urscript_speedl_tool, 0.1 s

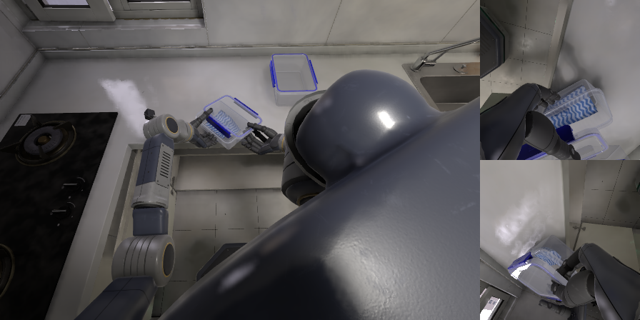R 34 550 440, -80 -14 59, -15 99 3, 0, tips 15 37 123, 21 49 125, 6 49 122, -12 48 121, -28 88 110. L -111 572 473, 56 24 79, 14 -97 20, 96, tips 15 9 124, 21 -103 125, 4 -102 125, -12 -103 122, -28 -100 105. Camera 1453, 0 87 49, 100 0 0

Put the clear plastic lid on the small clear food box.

speedl(in_tool([-0.003, 0.040, 0.006, 0.00, 0.00, 0.00]), a=5) # right
rq_move(255) # right
set_thumb([0.000, 0.000, 0.000]) # right
set_index([0.000, 0.000, 0.000]) # right
set_middle([0.000, 0.000, 0.000]) # right
set_ring([0.000, 0.000, 0.000]) # right
set_little([0.000, 0.000, 0.000]) # right
speedl(in_tool([0.000, 0.000, 0.000, 0.00, 0.00, 0.00]), a=5) # left
rq_move(0) # left
set_thumb([0.000, 0.000, 0.000]) # left
set_index([0.000, 0.000, 0.000]) # left
set_middle([0.000, 0.000, 0.000]) # left
set_ring([0.000, 0.000, 0.000]) # left
set_little([0.000, 0.000, 0.000]) # left
